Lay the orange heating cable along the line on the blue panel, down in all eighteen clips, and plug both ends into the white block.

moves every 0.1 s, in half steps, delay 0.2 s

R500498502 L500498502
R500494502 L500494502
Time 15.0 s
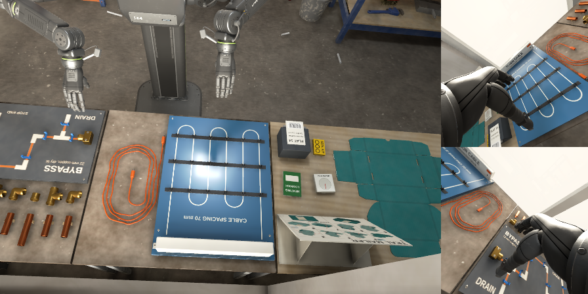C563 R398723406500600500500500400080t513490603i518589604m503590605r489590602l476588586e336675476 L515703415500600500500500600080t513510603i518411604m503410605r489410602l476412586e560651499

R500482502e502482498 L500482502e498482498
R500464502e500466498 L498464502e498466498
R500446502e500452500 L498446504e498450498
R498440504e500448500 L498440504e498448498
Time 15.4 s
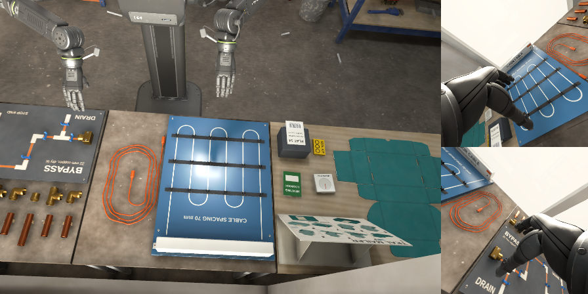C563 R398721406500600500500500400080t513490603i518589604m503590605r489590602l476588586e336674476 L515702415500600500500500600080t513510603i518411604m503410605r489410602l476412586e560651499

R498442504e500448500 L500440504e498448498
R498446502e502450498 L500446502e498450498
R500450502e502452498 L500452502e500452496
R500452502e502452498 L500452502e500450496
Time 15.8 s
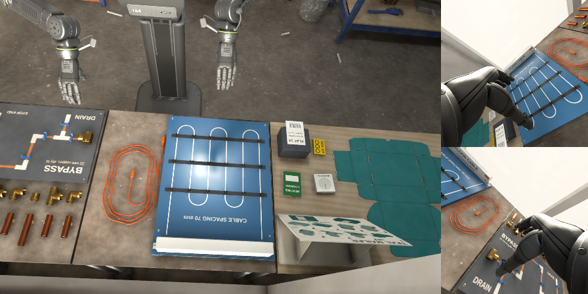C563 R398711407500600500500500400080t513490603i518589604m503590605r489590602l476588586e336665476 L515691415500600500500500600080t513510603i518411604m503410605r489410602l476412586e560642500

R500458502e502452496 L500458502e500450496
R500470502e502464496 L500470502e500460496
Re500480498
hold
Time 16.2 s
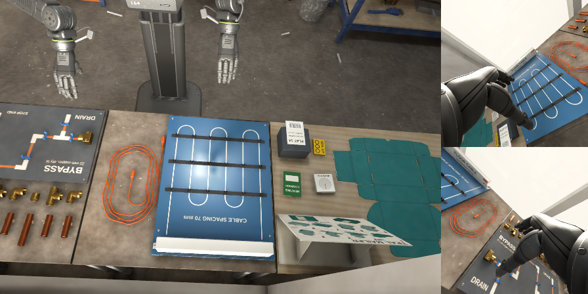C563 R398703406500600500500500400080t513490603i518589604m503590605r489590602l476588586e336656476 L515683415500600500500500600080t513510603i518411604m503410605r489410602l476412586e560633499

hold
hold
hold
hold
B502502500
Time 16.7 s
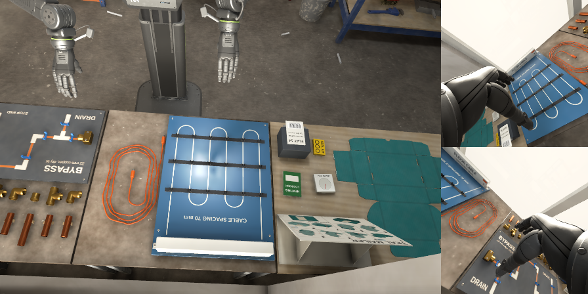C563 R398702406500600500500500400080t513490603i518589604m503590605r489590602l476588586e336654476 L515683414500600500500500600080t513510603i518411604m503410605r489410602l476412586e560631499

B507508499
B515515499
B523523498
B530530498
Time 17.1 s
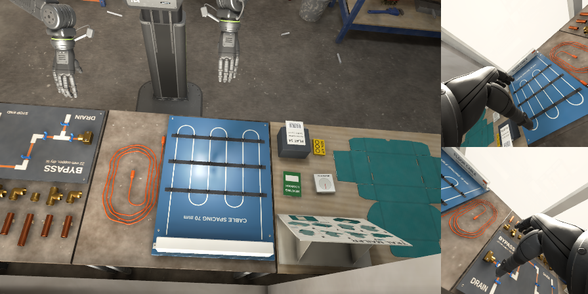C563 R399702405500600500500500400080t513490603i518589604m503590605r489590602l476588586e338654474 L516682413501600500500500600080t513510603i518411604m503410605r489410602l476412586e561631498

B536536497
B540541497
B544545496
B547548496
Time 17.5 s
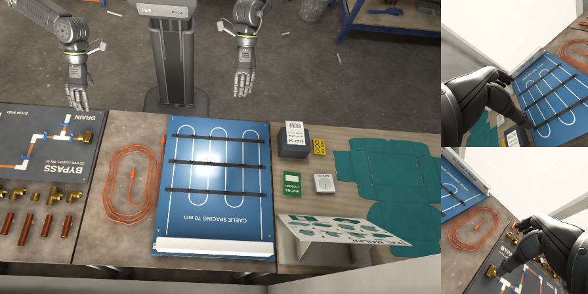C563 R412702391500600500499500400080t513490603i518589604m503590605r489590602l476588586e349654463 L529683399500600500501500600080t513510603i518411604m503410605r489410602l476412586e573631485

B548549496
L502500502 B548549496
B547547496
B544545497
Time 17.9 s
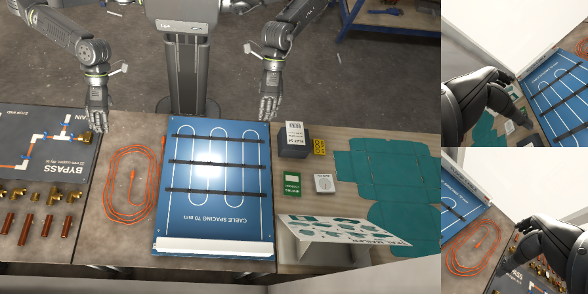C563 R431702372500600500498500400080t513490603i518589604m503590605r489590602l476588586e368654445 L548683378500600500502500600080t513510603i518411604m503410605r489410602l476412586e592630464

B540542497
B536537497
B531531497
B524524498
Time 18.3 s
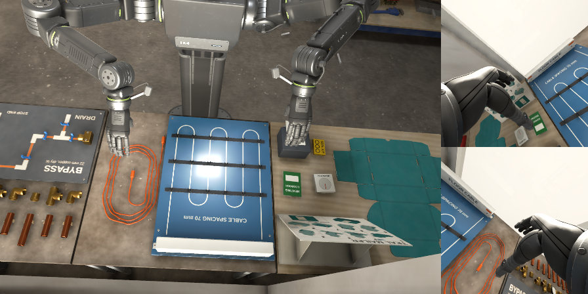C563 R448702354500600500497500400080t513490603i518589604m503590605r489590602l476588586e387654427 L566683358500600500503500600080t513510603i518411604m503410605r489410602l476412586e611631444

B516516499
B508509500
hold
hold
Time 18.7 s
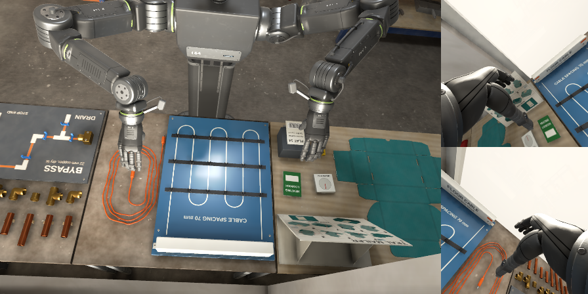C563 R457702344500600500497500400080t513490603i518589604m503590605r489590602l476588586e396654417 L574683348500600500503500600080t513510603i518411604m503410605r489410602l476412586e621630432

hold
hold
hold
hold
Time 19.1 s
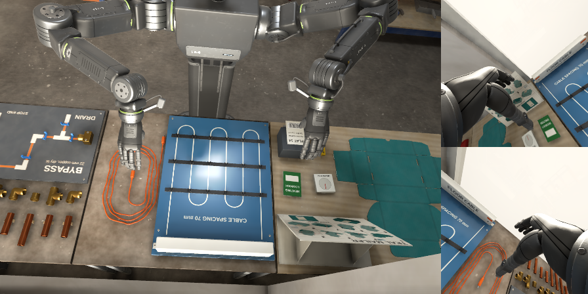C563 R456702345500600500497500400080t513490603i518589604m503590605r489590602l476588586e397654416 L574682349500600500503500600080t513510603i518411604m503410605r489410602l476412586e622631432

hold
hold
hold
hold
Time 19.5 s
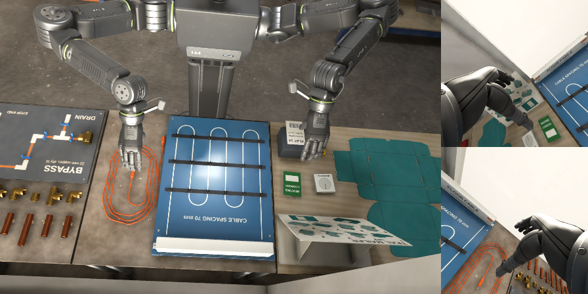C563 R457702344500600500497500400080t513490603i518589604m503590605r489590602l476588586e397654416 L574683349500600500503500600080t513510603i518411604m503410605r489410602l476412586e622631432

hold
E500502
E500517
E499540
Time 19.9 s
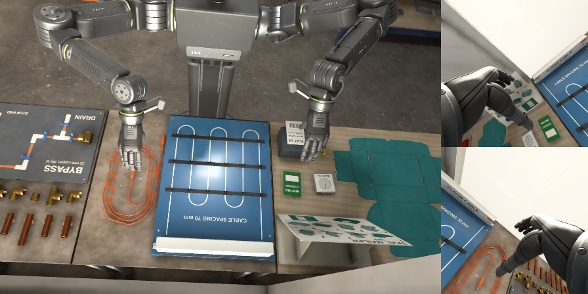C563 R456702344500600500497500400080t513490603i518589604m503590605r489590602l476588586e397654416 L574683349500600500503500600080t513510603i518411604m503410605r489410602l476412586e622631432

E499558
E499556
hold
hold
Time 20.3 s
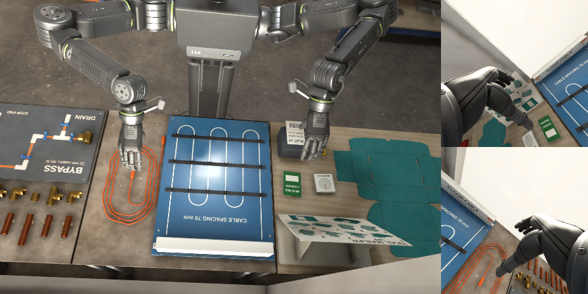C563 R456702345500600500497500400080t513490603i518589604m503590605r489590602l476588586e397654416 L574683349500600500503500600080t513510603i518411604m503410605r489410602l476412586e622631432

hold
hold
hold
hold
hold
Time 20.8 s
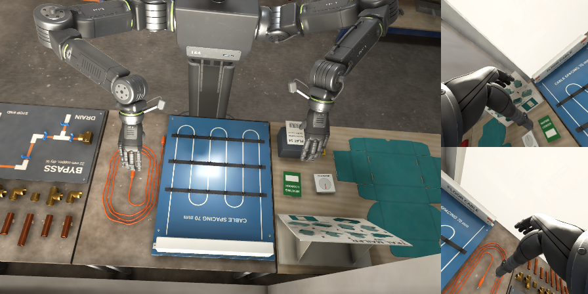C563 R456702345500600500497500400080t513490603i518589604m503590605r489590602l476588586e397654416 L574683349500600500503500600080t513510603i518411604m503410605r489410602l476412586e622631432

hold
Li499500500m500511500r500504501
Li497500500m500533492r500524499l501513505
Li496500500m501548473r501551481l504539502
Li496500500m502541461r502551460l506554482
Lm502521465r502531456l505541462
Lr502508470l503518463
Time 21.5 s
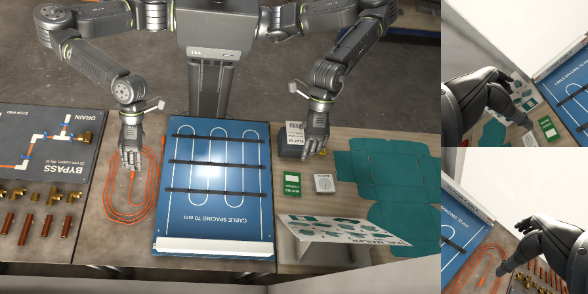C563 R456702345500600500497500400080t513490603i518589604m503590605r489590602l476588586e397654416 L574683349500600500503500600066t513510603i515411604m504451590r489448595l478437591e622631432

Lr500500488
Ll501500495
Lr500500499l500500498
Ri499500500m500489500r500496501
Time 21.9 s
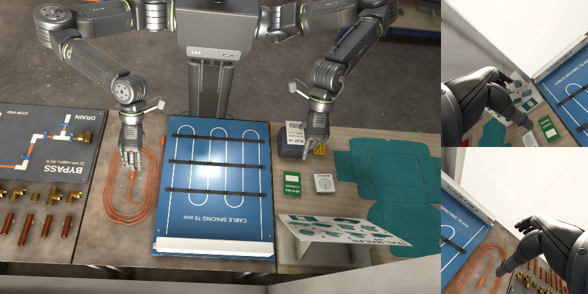C563 R456702345500600500497500400080t513490603i518589604m503590605r489590602l476588586e397654416 L574683349500600500503500600060t513510603i513412604m505463563r492466556l482467552e622631432

Ri497500500m500467492r500476499l501487505 Ll500500499
Ri496500500m501452473r501449481l504461502 Ll500500499
Ri496500500m502459461r502449459l506446482
Rm502479465r503469456l505459462
Rm501494481l503482463
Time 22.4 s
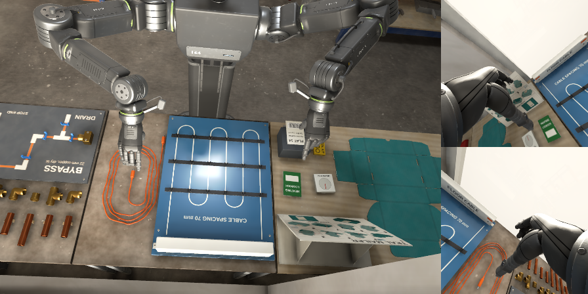C563 R456702345500600500497500400071t513490603i515589604m503558598r489565601l477573591e397654416 L574683349500600500503500600060t513511603i513412604m505463563r492466556l482468551e622631432

Rm500499493r500500489
Rr500501497l501500495
Rr500500498l500500498 L503498504
L513498504500502498500
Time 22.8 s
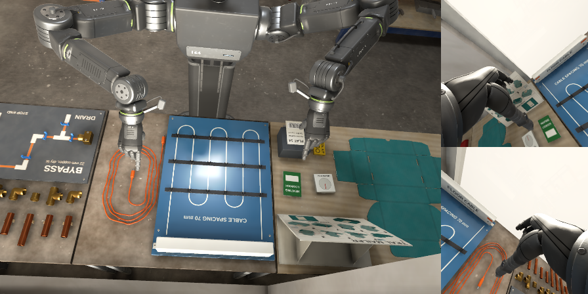C563 R456702345500600500497500400060t513490603i513588604m505537563r492534557l482533553e397654416 L574683349500600500503500600060t513511603i513412604m505463563r492466556l482468550e622631432

Rl500500499 L535498505499504494500e510506515
Rl500500499 L564496510501508492500e518512528
L593498516502512488500e528520545
L616506525502518486500e538534556
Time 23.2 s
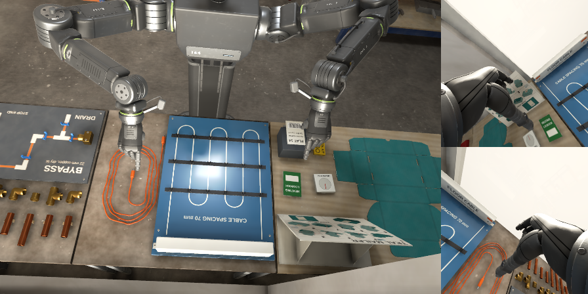C563 R456702344500600500497500400060t513489603i513588604m505537563r492534556l482532551e397654416 L576683349502600500504500600060t513511603i513412604m505463563r492466556l482468550e623631433

L631518533504524483500e543546563
L632534539504534485500e545562563
L623552542504544487500e544578559
L602570539503556490500e541590547
